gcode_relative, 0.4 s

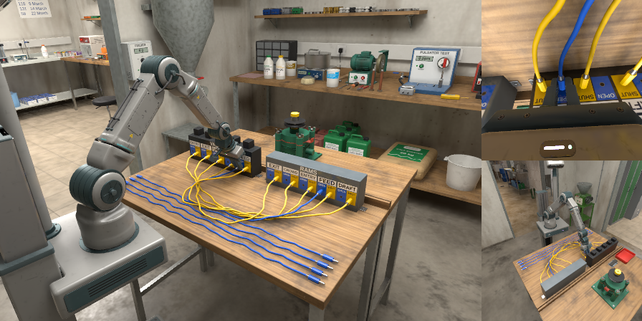R 677 120 52, 47 8 -88, -15 99 1, 12. Base. Camera -186 -860 664, 61 68 -41, 73 -68 -4

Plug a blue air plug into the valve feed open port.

G91 G1 X-1.7 Y-0.8 Z-0.1 A-0.1 B0.1 C0.3 S22.3
